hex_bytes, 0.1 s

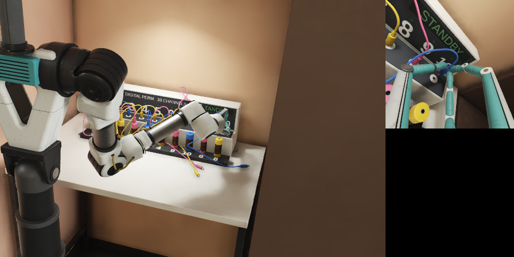R 188 716 1611, 33 30 89, 92 -29 -25, 6, tips 0 -14 198, 1 5 195, -7 5 196. Base. Camera 864, 3 43 90, 100 -8 0

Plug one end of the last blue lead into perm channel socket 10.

7C97F381580A80381FF37800800800800800800800800800800800800
